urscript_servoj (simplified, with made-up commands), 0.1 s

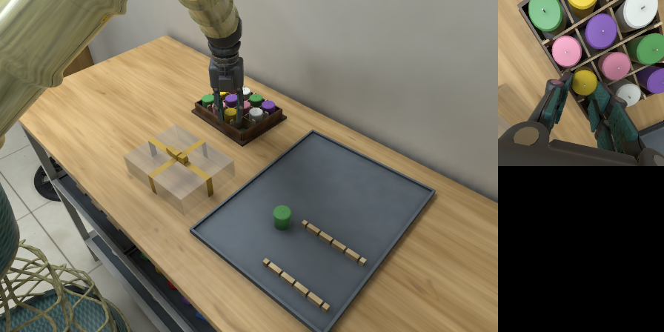R joints 131 14 35 101 -47 -50 -3, 743 -49 62, 0 1 -100, 80 -60 0, 36. Torso joints 539. Base. Camera 307 -778 675, 40 60 -69, 81 -58 -3
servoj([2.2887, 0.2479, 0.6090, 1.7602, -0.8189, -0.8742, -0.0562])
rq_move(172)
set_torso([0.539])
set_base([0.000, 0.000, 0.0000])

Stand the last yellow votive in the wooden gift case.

servoj([2.2901, 0.2489, 0.6082, 1.7631, -0.8193, -0.8730, -0.0555])
rq_move(147)
set_base([0.000, 0.000, 0.0003])
